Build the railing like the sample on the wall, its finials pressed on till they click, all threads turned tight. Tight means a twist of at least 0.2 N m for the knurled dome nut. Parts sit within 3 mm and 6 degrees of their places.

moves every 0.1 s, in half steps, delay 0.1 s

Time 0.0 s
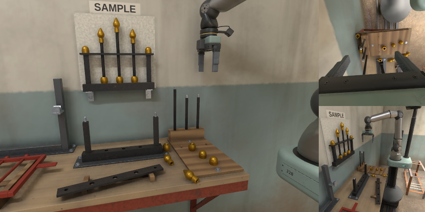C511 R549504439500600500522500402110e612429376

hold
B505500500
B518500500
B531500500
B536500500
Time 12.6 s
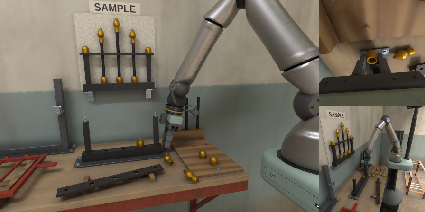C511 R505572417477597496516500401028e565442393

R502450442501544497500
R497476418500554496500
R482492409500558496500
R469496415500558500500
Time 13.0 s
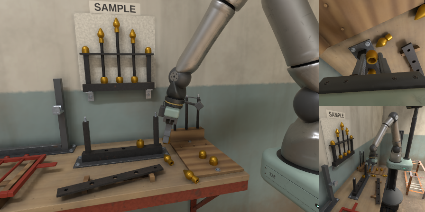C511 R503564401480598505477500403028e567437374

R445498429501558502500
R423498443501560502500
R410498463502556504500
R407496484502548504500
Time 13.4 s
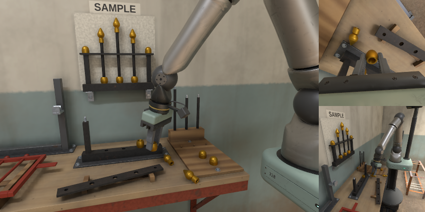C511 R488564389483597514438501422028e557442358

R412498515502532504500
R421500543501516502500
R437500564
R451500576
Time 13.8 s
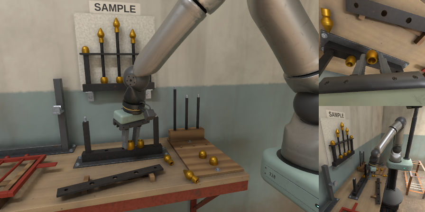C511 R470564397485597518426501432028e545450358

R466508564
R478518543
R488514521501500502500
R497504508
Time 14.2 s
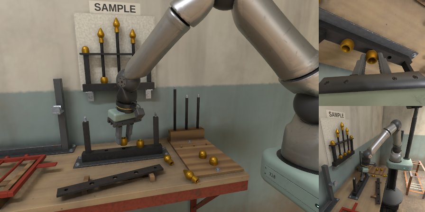C511 R465566407484597518426500432028e539455364

hold
hold
R500514500
R500524500
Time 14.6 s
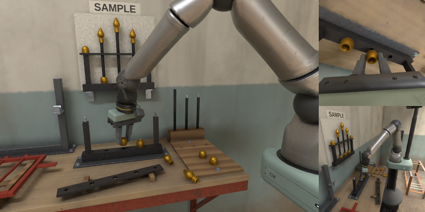C511 R465567407483597518426500432028e539455364

R500520500
R500510500500500500514
hold
hold
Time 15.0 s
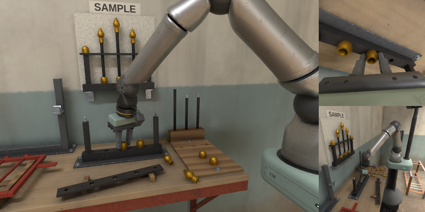C511 R465570407484597518426500432042e537457364

hold
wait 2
R505474496
R508448490500498500503
R511436482500484496500
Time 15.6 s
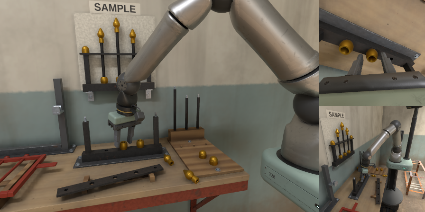C511 R466565406483597518427500432045e540454363

R511442471499466489500
R507458444500450485500
R504478419501440482500
R501494407499434483500
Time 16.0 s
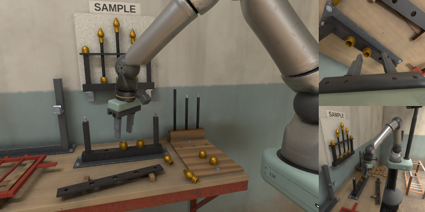C511 R468555394488599513456506411045e547449363

R500500410497430484500
R500508410495428485500
R500514410493430485500
R500526420494438487500
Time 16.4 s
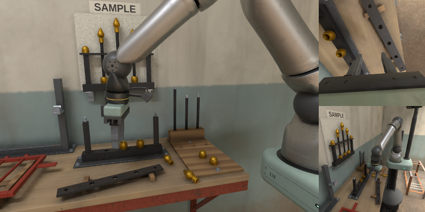C511 R468557374495600505509505401045e546449362

R499538436494448492500
R500546462495460494500
R501540488496474495500
R500524500497488499500
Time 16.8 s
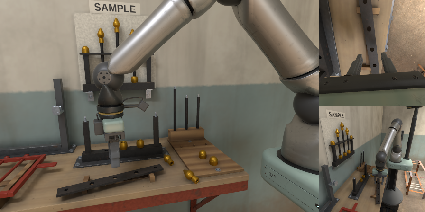C511 R468566365500600501540500408045e541453362

hold
hold
R500500500
R500504500
R500526500
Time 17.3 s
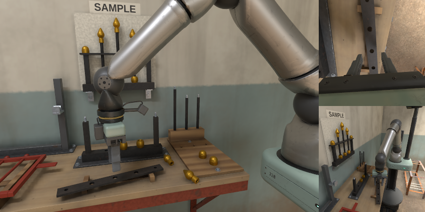C511 R467567365500600500541500409045e540454363

R500550500499500498500
R498550501
R498536501
R500520500
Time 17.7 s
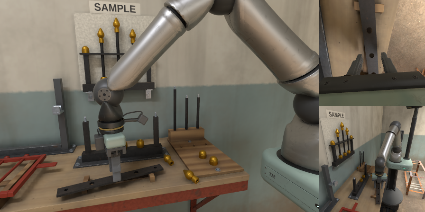C511 R467576365501600500541500409045e535458363

R500512500
hold
hold
R500498500500502500460
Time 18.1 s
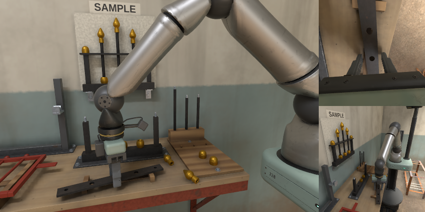C511 R467578365500600500541500409045e535459363

R500500500500502500460
R499500498500500500460
R500500500500500500490
R500498500500500500490
R500488500500500500490
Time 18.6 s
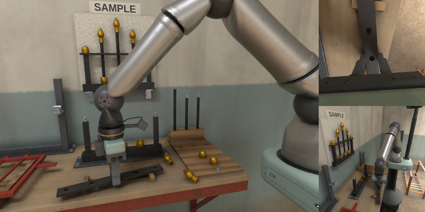C511 R467578365500600500541500409030e535459363

R500472500
R499446507500502500500
R499424518500504500500
R498418538500506500500
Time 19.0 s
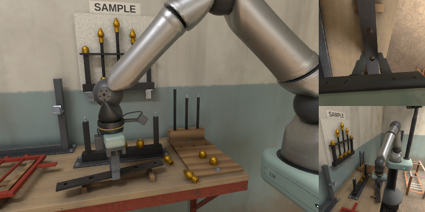C511 R467570366501600500540500408030e540454364

R497422554500508500500
R495426566500510500500
R497428570500510500500
R496430572501510502500
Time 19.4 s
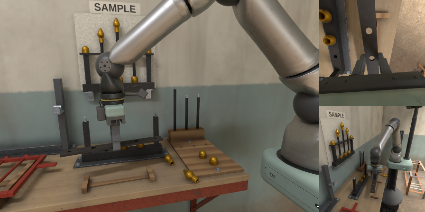C511 R467553379501600500534500406030e545450369

R496434572501510502500
R496434572500508500500
R495438575500508500500
R495452575500508500500
